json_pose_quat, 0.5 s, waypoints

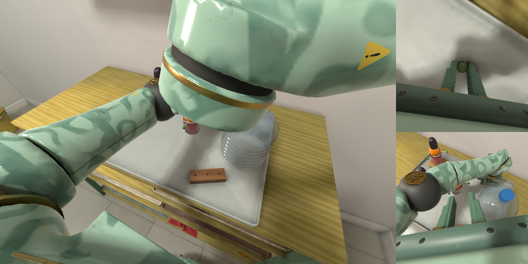R 389 143 316, 69 38 -62, 62 -75 24, 24. L 678 136 19, 21 7 -97, 31 -95 0, 20. Base. Head 26 48. Camera 145 35 492, 60 30 -74, 44 -90 0
{"right": {"position": [0.389, 0.143, 0.316], "rotation": [0.043, -0.828, -0.353, -0.434], "gripper": 0.024}, "left": {"position": [0.678, 0.136, 0.019], "rotation": [0.019, -0.981, -0.158, -0.111], "gripper": 0.020}, "base": [0.000, 0.000, 0.000], "head": [0.456, 0.835]}

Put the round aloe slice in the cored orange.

{"right": {"position": [0.395, 0.129, 0.311]}, "left": {"position": [0.676, 0.141, 0.032], "rotation": [0.018, -0.982, -0.153, -0.110], "gripper": 0.018}}
